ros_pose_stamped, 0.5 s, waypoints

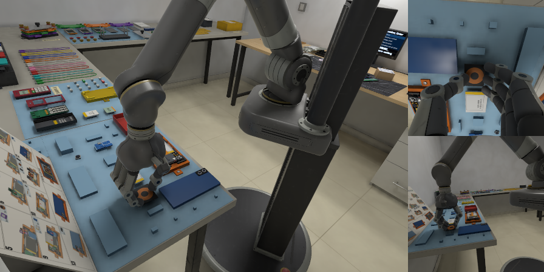R 321 472 35, 1 1 -100, 50 86 1, 29, tips 0 -27 176, 30 25 178, 0 25 178, -30 25 178. Base. Camera 47 863 534, 25 -79 -56, -92 -37 10
pose: {position: {x: 0.3215, y: 0.4721, z: 0.0353}, orientation: {x: 0.260, y: 0.966, z: 0.005, w: 0.003}}
gripper: {position: 0.0290}
thumb: {thumb_x: 0.0000, thumb_y: -0.0270, thumb_z: 0.1756}
index: {index_x: 0.0303, index_y: 0.0253, index_z: 0.1779}
middle: {middle_x: 0.0000, middle_y: 0.0253, middle_z: 0.1779}
ring: {ring_x: -0.0303, ring_y: 0.0253, ring_z: 0.1781}
base: {forward: 0.0000, left: 0.0000, turn_left: 0.000}

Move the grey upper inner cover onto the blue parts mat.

pose: {position: {x: 0.3221, y: 0.4651, z: 0.0633}, orientation: {x: 0.260, y: 0.966, z: 0.005, w: 0.003}}
gripper: {position: 0.0353}
thumb: {thumb_x: 0.0000, thumb_y: -0.0303, thumb_z: 0.1759}
index: {index_x: 0.0303, index_y: 0.0279, index_z: 0.1782}
middle: {middle_x: 0.0000, middle_y: 0.0279, middle_z: 0.1782}
ring: {ring_x: -0.0303, ring_y: 0.0279, ring_z: 0.1784}
base: {forward: -0.0001, left: 0.0000, turn_left: 0.001}
